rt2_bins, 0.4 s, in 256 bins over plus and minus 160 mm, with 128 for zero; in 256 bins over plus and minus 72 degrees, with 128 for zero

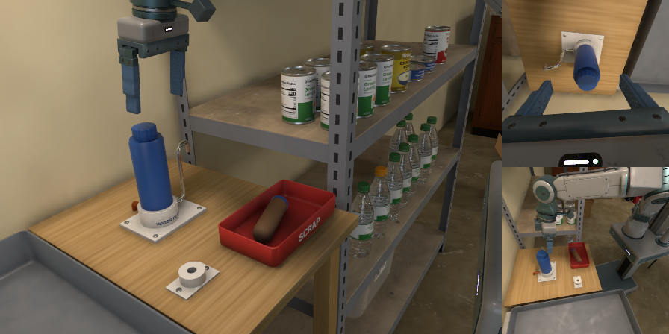R 656 80 244, 15 2 -99, -3 100 2, 98. Base. Camera 207 571 418, 45 -78 -43, -88 -48 -6

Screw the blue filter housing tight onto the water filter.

0 84 122 152 119 105 157 0 128 128 128
